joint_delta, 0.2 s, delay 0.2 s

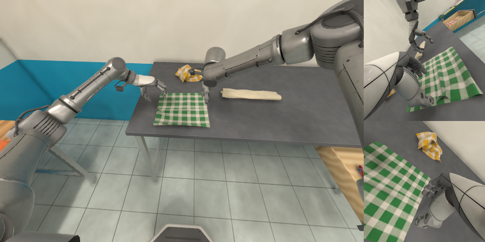R joints 102 35 -116 88 82 -47 79, 742 -84 902, -24 -4 -97, 97 -1 -24, 62, tips 12 12 134, 25 90 135, 7 90 135, -11 90 132. L joints 51 44 -35 82 99 -64 -45, 728 169 900, 7 -27 -96, -25 93 -28, 62, tips 12 -12 134, 25 -90 135, 6 -90 135, -12 -91 131. Torso joints 690. Base. Head 3 48. Camera 136 5 1387, 67 4 -75, 5 -100 0

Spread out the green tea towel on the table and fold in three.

R513530462597336519665505t500498500i500502500m500502500r500502500 L438542481644357621709505t500503500i500497500m500497500r500497500 B500500500
